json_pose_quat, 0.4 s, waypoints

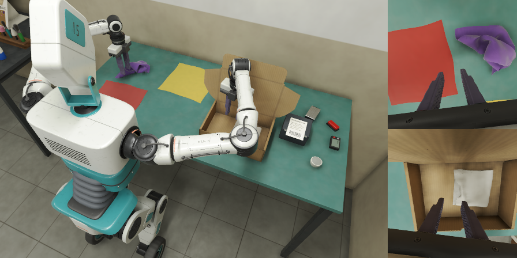R 450 -414 134, 0 0 -100, -17 -99 0, 40. L 541 209 113, 0 0 -100, 100 1 0, 39. Base. Camera -360 -579 1018, 58 25 -77, 40 -91 1
{"right": {"position": [0.450, -0.414, 0.134], "rotation": [0.001, 0.996, -0.086, 0.001], "gripper": 0.040}, "left": {"position": [0.541, 0.209, 0.113], "rotation": [0.000, 0.702, 0.712, 0.000], "gripper": 0.039}, "base": [0.000, 0.000, 0.000]}

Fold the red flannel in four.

{"right": {"position": [0.436, -0.274, 0.142], "rotation": [-0.001, 0.954, -0.301, 0.001]}, "left": {"position": [0.539, 0.210, 0.112]}}
